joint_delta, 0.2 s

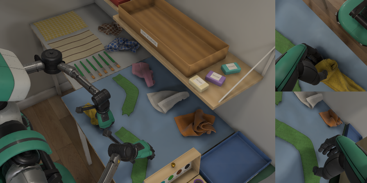R joints 68 96 -61 130 67 -52 37, 463 -326 83, 0 0 -100, 99 11 0, 42, tips 15 18 124, 21 75 125, 4 76 125, -13 76 122, -27 78 109. L joints 92 10 -89 91 78 -92 -17, 435 -31 27, 10 64 -76, 10 76 64, 21, tips 15 -31 123, 21 -67 125, 4 -67 124, -13 -65 121, -27 -67 109. Torso joints 172. Base. Camera 145 -751 1092, 39 54 -75, 82 -58 1

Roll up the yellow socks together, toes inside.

R500500500500501500500501t500501500i500501500m500500500r500500500l500500500 L499501499500499500499495t500497499i500503499m500502500r500503500l500503500 B500500500
